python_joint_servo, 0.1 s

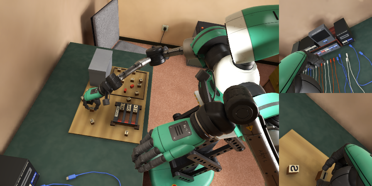R joints 54 30 -56 88 24 -78 59, 604 -147 56, 0 0 -100, 97 -24 0, 9, tips 15 31 125, 16 66 125, 7 44 74, -10 40 66, -21 39 60. L joints 104 68 -53 109 84 -104 37, 438 301 449, 0 0 -100, -100 0 0, 96, tips 15 12 123, 21 -106 124, 4 -106 125, -13 -107 122, -28 -104 102. Torso joints 282. Base. Camera 583 498 902, -21 -64 -74, -98 18 12
right.servo_j([0.950, 0.529, -0.971, 1.529, 0.412, -1.359, 1.038])
right.gripper.move(0.009)
right.move_thumb(0.015, 0.031, 0.125)
right.move_index(0.016, 0.066, 0.125)
right.move_middle(0.007, 0.044, 0.074)
right.move_ring(-0.010, 0.040, 0.066)
right.move_little(-0.021, 0.039, 0.060)
left.servo_j([1.816, 1.195, -0.921, 1.906, 1.468, -1.809, 0.643])
left.gripper.move(0.096)
left.move_thumb(0.015, 0.012, 0.123)
left.move_index(0.021, -0.106, 0.124)
left.move_middle(0.004, -0.106, 0.125)
left.move_ring(-0.013, -0.107, 0.122)
left.move_little(-0.028, -0.104, 0.102)
torso.move(0.282)
base.move(0.000, 0.000, 0.000)

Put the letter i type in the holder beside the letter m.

right.servo_j([0.900, 0.568, -1.002, 1.774, 0.371, -1.531, 1.183])
right.gripper.move(0.000)
right.move_thumb(0.016, 0.040, 0.122)
right.move_index(0.017, 0.056, 0.123)
right.move_middle(0.007, 0.044, 0.071)
right.move_ring(-0.010, 0.040, 0.063)
right.move_little(-0.020, 0.039, 0.057)
left.servo_j([1.813, 1.195, -0.922, 1.908, 1.467, -1.807, 0.645])
torso.move(0.283)
